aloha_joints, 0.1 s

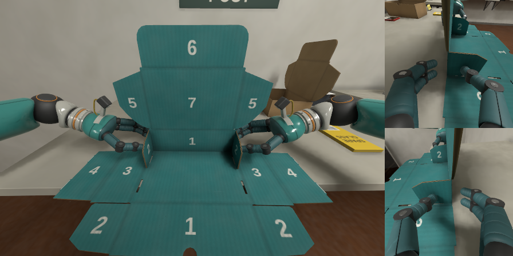R joints 39 45 -32 74 120 -66 4, 494 -138 846, 4 91 -41, 100 -4 1, 45, tips 0 -32 146, 12 30 147, -12 31 147. L joints 40 41 -27 70 115 -71 4, 501 137 846, 2 -91 -41, -100 -2 -1, 45, tips 0 31 146, 12 -30 147, -12 -31 147. Torso joints 481. Base. Head 0 30. Camera 199 0 1060, 87 0 -50, 0 -100 0
[0.697, 0.718, -0.478, 1.228, 2.010, -1.245, 0.071, 0.35, 0.000, 0.031, 0.146, 0.012, -0.030, 0.147, -0.012, -0.031, 0.147, 0.688, 0.782, -0.558, 1.292, 2.086, -1.159, 0.073, 0.36, 0.000, -0.032, 0.146, 0.012, 0.030, 0.147, -0.012, 0.031, 0.147, 0.481, 0.000, 0.000, 0.000, -0.001, 0.525]

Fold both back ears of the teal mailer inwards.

[0.697, 0.718, -0.478, 1.230, 2.010, -1.244, 0.072, 0.36, 0.000, 0.032, 0.146, 0.012, -0.030, 0.146, -0.012, -0.031, 0.146, 0.687, 0.782, -0.558, 1.293, 2.086, -1.158, 0.074, 0.36, 0.000, -0.032, 0.146, 0.012, 0.031, 0.146, -0.012, 0.031, 0.146, 0.481, 0.000, 0.000, 0.000, -0.002, 0.525]
